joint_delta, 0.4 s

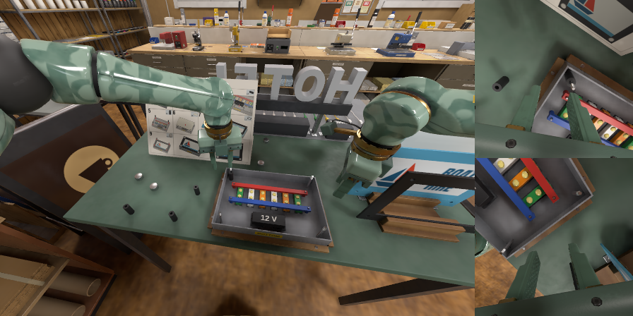R joints 128 60 -113 125 -110 99 -27, 418 -260 121, 1 0 -100, 85 -53 0, 39. L joints 123 13 -118 88 137 -82 98, 521 47 93, 1 0 -100, 16 -99 0, 36. Torso joints 260. Base. Head 0 44. Camera 181 -1 449, 72 0 -70, 0 -100 0

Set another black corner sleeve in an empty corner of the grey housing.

L570620434668467562598500 B500500500
